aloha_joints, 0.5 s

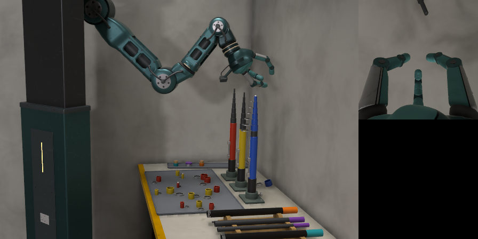R joints 59 39 103 -9 -112 -57, 418 -490 419, 72 -44 -53, 67 25 70, 41, tips 0 -29 153, 25 14 152, -25 14 153. Torso joints 734. Base. Camera -1062 -1232 548, 79 59 -17, 61 -80 1
[1.037, 0.684, 1.802, -0.160, -1.962, -0.989, 0.28, 0.000, -0.029, 0.153, 0.025, 0.014, 0.152, -0.025, 0.014, 0.153, 0.734, 0.000, 0.000, 0.000]

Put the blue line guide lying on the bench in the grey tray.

[0.897, 0.936, 1.390, -0.453, -1.813, -1.826, 0.28, 0.000, -0.030, 0.153, 0.025, 0.014, 0.152, -0.025, 0.014, 0.152, 0.734, 0.000, 0.000, -0.001]
